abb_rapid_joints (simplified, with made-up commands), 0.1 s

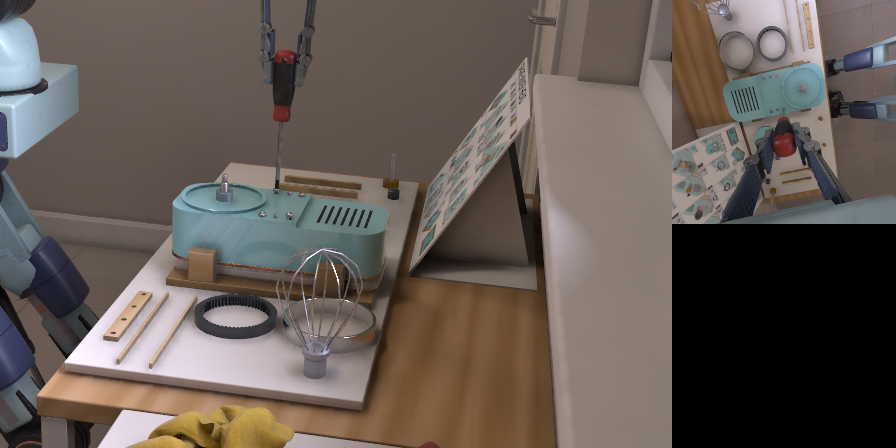R joints 3 14 -1 106 1 61 -95, 465 -28 1025, -1 1 -100, -100 -2 1, 31. Torso joints 329. Base. Camera 685 -1514 1366, -8 93 -35, 99 11 6
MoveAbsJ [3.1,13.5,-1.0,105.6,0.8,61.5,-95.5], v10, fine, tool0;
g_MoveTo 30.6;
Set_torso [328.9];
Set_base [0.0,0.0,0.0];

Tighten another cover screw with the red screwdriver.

MoveAbsJ [1.9,13.9,-2.7,105.6,1.4,61.0,-82.7], v80, fine, tool0;
g_MoveTo 21.6;
